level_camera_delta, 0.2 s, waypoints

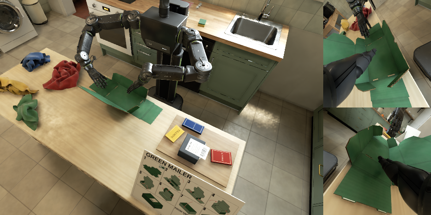R -405 924 888, 8 100 2, 71 -4 -70, 22, tips 47 87 62, 22 121 81, 4 122 92, -15 121 83, -34 104 70. L -87 831 728, 25 97 -5, 94 -26 -22, 25, tips 47 -87 63, 23 -121 81, 4 -129 86, -15 -122 82, -34 -103 71. Base. Camera 1769, 4 81 59, 100 -5 0

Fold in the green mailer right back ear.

R455506534492512500503t500500500i500500500m500507494r500500500l500500500 L465518503495500484499t500500500i499500500m500499499l500501500
